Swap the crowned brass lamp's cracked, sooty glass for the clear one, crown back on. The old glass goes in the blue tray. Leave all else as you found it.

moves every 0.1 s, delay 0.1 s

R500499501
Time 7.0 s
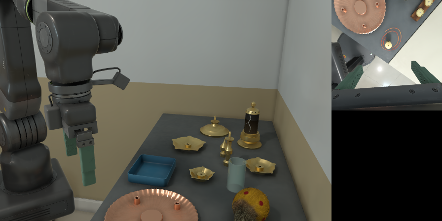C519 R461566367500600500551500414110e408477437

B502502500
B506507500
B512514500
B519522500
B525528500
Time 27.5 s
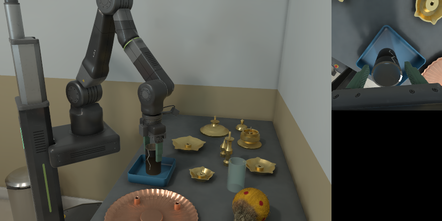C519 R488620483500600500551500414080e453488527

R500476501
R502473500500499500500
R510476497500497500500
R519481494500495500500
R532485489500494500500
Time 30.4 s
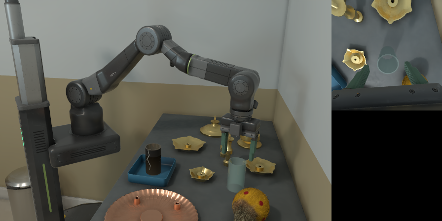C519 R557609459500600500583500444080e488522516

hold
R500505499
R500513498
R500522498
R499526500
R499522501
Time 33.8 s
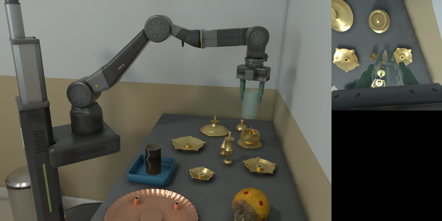C519 R580579516500600500583500444056e492514545

R518517549
R517522546
R513526538
R509529529
R505525516
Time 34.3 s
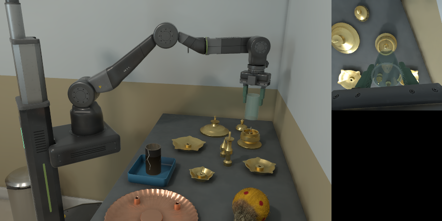C519 R589590538500600500583500444056e498521557

R501518506
R498509501
hold
R499498500
R499498500
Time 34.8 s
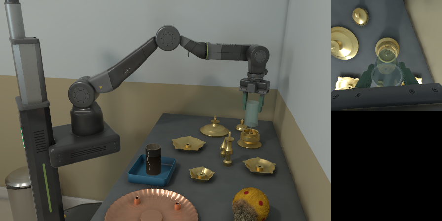C519 R591598542500600500583500444056e500524559

R499500500
R499505500
R500512500
R500516500
R500516500
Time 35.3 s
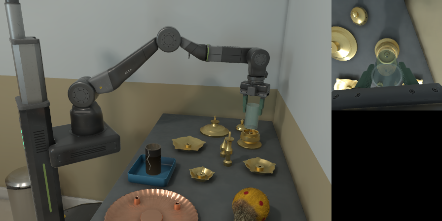C519 R591603542500600500583500444056e501525559

R499513500
R499510500
R499508501
R499508501
R499506501
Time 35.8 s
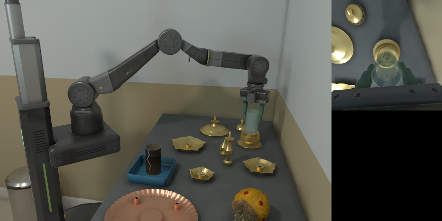C519 R591609542500600500583500444056e503528559

R499504500
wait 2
R499501501500500500524
R499500501
hold
R499499500
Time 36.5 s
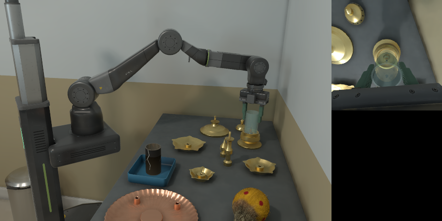C519 R591610542500600500583500444056e503528559

hold
R498496500
R499491501
R499483501
R499473501
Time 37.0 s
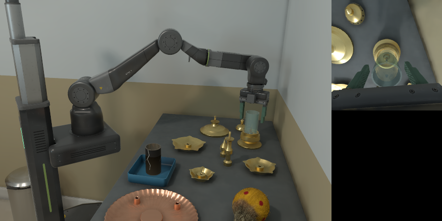C519 R591609542500600500583500444080e502527559

R498468503
R498471510
R499479520
R500491533
R500503542500500500466
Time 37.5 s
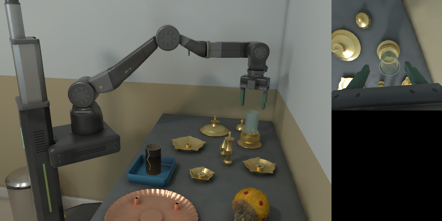C519 R591595547500600500583500444080e500524561

R499513546
R499522546
R500529542
R500533538
R499534531
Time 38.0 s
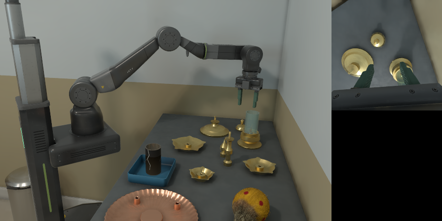C519 R592604571500600500583500444048e501527573

R499531524
R499524516
R499516510
R499507505
hold
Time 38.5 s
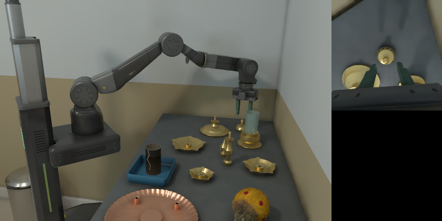C519 R592618582500600500583500444046e503533579

hold
hold
hold
R498504500
R498510500
R499515500
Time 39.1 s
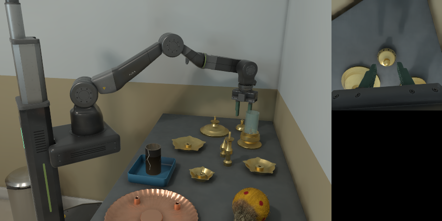C519 R592621583500600500583500444046e503533580

R499516500
R498514500
R499510500500500500460
R499506500500500500460
R499502500500500500460
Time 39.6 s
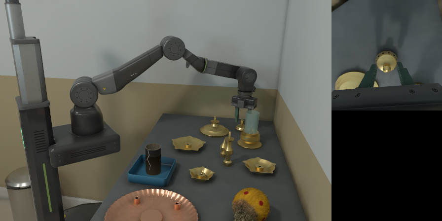C519 R592629582500600500583500444046e505537580

hold
R498499501500500500471
hold
hold
R499499500
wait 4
R499492500
